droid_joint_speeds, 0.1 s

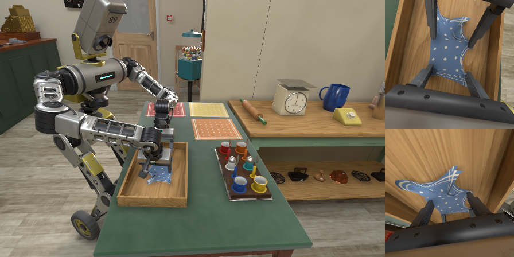R joints 87 35 -100 66 120 -77 -90, 514 -169 22, -18 40 -90, -91 -42 0, 79. L joints 58 7 -64 85 55 -79 1, 472 -97 22, 19 -42 -89, -91 -41 0, 77. Torso joints 290. Base. Camera 907 -696 543, -38 80 -46, 89 45 4

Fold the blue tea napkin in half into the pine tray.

[0.00, 0.00, 0.00, 0.00, 0.00, 0.00, 0.00, 0.27, -0.04, 0.06, 0.03, 0.06, 0.03, 0.04, -0.03, 0.26, 0.000, 0.000, 0.000, 0.00]
